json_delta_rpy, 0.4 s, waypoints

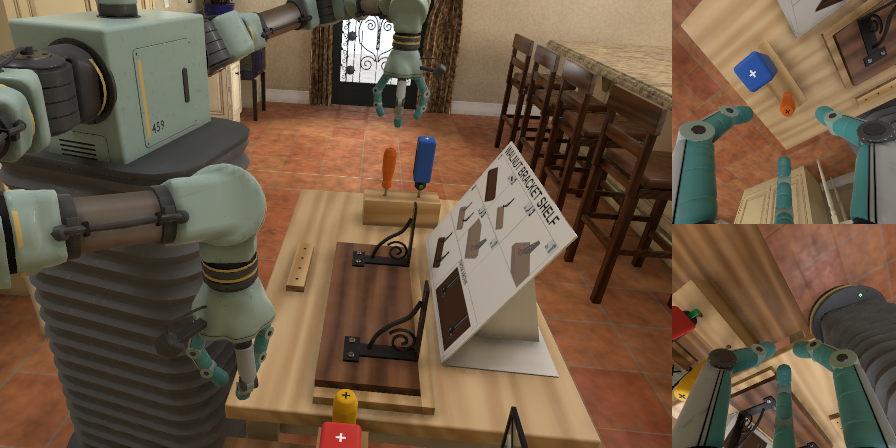R 396 -343 128, 0 0 -100, -67 74 0, 24, tips 0 -20 146, 17 10 146, -18 10 146. L 448 389 279, 0 3 -100, 15 -99 -3, 80, tips 0 48 146, 41 -24 147, -42 -24 147. Base. Camera 623 -743 589, -24 85 -47, 96 29 4

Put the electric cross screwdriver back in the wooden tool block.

{"right": {"position": {"x": 0.9, "y": 0.1, "z": -0.4}, "rotation": {"roll": 0.1, "pitch": 0.0, "yaw": 0.0}, "thumb": {"thumb_x": 0.0, "thumb_y": -0.1, "thumb_z": 0.0}, "index": {"index_x": 0.1, "index_y": 0.1, "index_z": 0.0}, "middle": {"middle_x": -0.1, "middle_y": -0.4, "middle_z": -0.1}}, "left": {"position": {"x": -9.7, "y": -2.9, "z": 0.6}, "rotation": {"roll": -0.1, "pitch": 0.5, "yaw": 0.1}, "thumb": {"thumb_x": 0.0, "thumb_y": 0.2, "thumb_z": 0.0}, "index": {"index_x": 0.3, "index_y": -0.1, "index_z": 0.0}, "middle": {"middle_x": -0.1, "middle_y": -0.1, "middle_z": -0.6}}}
